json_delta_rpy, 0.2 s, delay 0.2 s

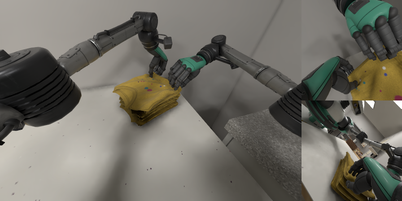R 608 -127 919, -9 47 -88, -56 71 44, 21, tips 15 28 124, 22 64 125, 4 64 125, -12 65 121, -28 67 109. L 713 -41 919, 3 25 -97, -61 77 18, 24, tips 15 -27 124, 21 -66 125, 4 -66 125, -13 -66 122, -27 -67 109. Base. Head -2 22. Camera 224 -3 1163, 77 -3 -63, -3 -100 1

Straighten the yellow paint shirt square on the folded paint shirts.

{"right": {"position": {"x": 1.4, "y": -2.3, "z": 0.8}, "grip": 0.34, "thumb": {"thumb_x": -0.1, "thumb_y": -2.9, "thumb_z": 0.1}, "index": {"index_x": 0.0, "index_y": 2.8, "index_z": 0.0}, "middle": {"middle_x": 0.0, "middle_y": 2.9, "middle_z": 0.0}, "ring": {"ring_x": 0.0, "ring_y": 2.9, "ring_z": 0.1}, "little": {"little_x": 0.0, "little_y": 3.2, "little_z": 0.0}}, "left": {"position": {"x": 1.2, "y": -2.0, "z": 1.9}, "rotation": {"roll": -0.4, "pitch": -0.6, "yaw": -0.3}, "grip": 0.37, "thumb": {"thumb_x": 0.1, "thumb_y": 1.2, "thumb_z": -0.1}, "index": {"index_x": 0.0, "index_y": -1.9, "index_z": 0.0}, "middle": {"middle_x": 0.0, "middle_y": -1.8, "middle_z": 0.0}, "ring": {"ring_x": 0.0, "ring_y": -1.6, "ring_z": 0.0}, "little": {"little_x": 0.0, "little_y": -1.8, "little_z": 0.0}}}
